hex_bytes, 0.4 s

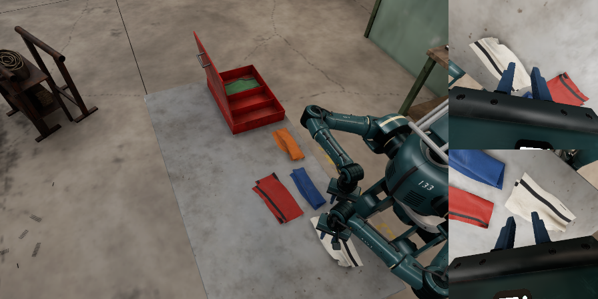R 423 1141 627, 0 100 0, 90 0 -44, 29. L 355 1141 479, 0 100 0, -89 0 45, 29. Base. Camera 1319, -2 78 62, 100 3 0

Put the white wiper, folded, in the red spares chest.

78873E8F07FA8034D9AB581B6CD8F37FB7FB4D8ABE800800800
